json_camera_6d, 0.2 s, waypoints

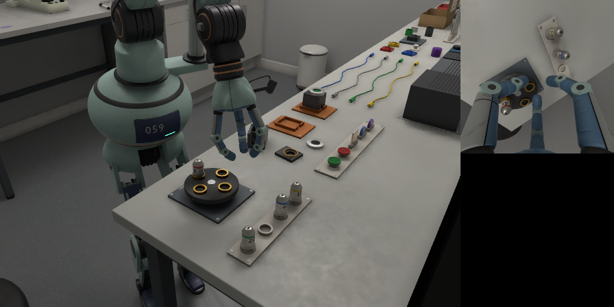R 26 -6 794, 18 95 26, -9 28 -96, 35, tips 0 -25 146, 22 13 146, -22 12 147. Base. Camera 529, 0 -85 -53
{"arm": {"position": [0.026, -0.006, 0.794], "rotation": [0.980, -0.143, -0.136, -0.092, 0.280, -0.956], "gripper": 0.035, "thumb": [0.000, -0.025, 0.146], "index": [0.022, 0.013, 0.146], "middle": [-0.022, 0.012, 0.147]}, "base": [0.000, 0.000, 0.000]}

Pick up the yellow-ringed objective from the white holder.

{"arm": {"position": [0.053, 0.000, 0.790], "rotation": [0.979, -0.203, 0.015, 0.066, 0.248, -0.967], "gripper": 0.035, "thumb": [0.000, -0.025, 0.147], "index": [0.022, 0.013, 0.146], "middle": [-0.022, 0.012, 0.147]}, "base": [0.000, 0.000, 0.000]}
